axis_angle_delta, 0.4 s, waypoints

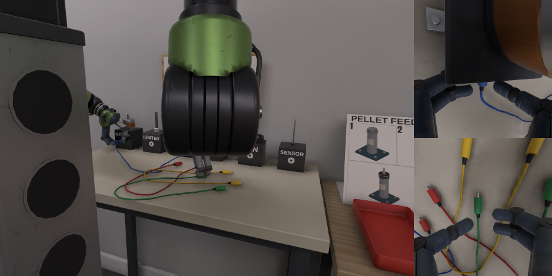R 399 -80 34, 28 6 -96, -73 -63 -25, 26, tips 0 -22 130, 12 21 130, -12 21 131. L 571 363 34, 9 -37 -93, 5 -93 37, 27, tips 0 23 130, 12 -22 130, -12 -21 131. Base. Camera -303 -366 312, 91 34 -22, 35 -93 2

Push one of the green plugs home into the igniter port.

right position: 1.6 0.5 -1.7; rotation: -0.46 0.80 -0.39 12.7; thumb: 0.0 0.0 0.0; index: 0.0 0.0 0.0; middle: 0.0 0.1 0.0
left position: -2.3 1.3 4.1; rotation: 0.71 -0.56 0.42 8.2; gripper: 2.5; thumb: 0.0 -0.1 -0.1; index: 0.0 0.0 0.0; middle: 0.0 0.0 0.0
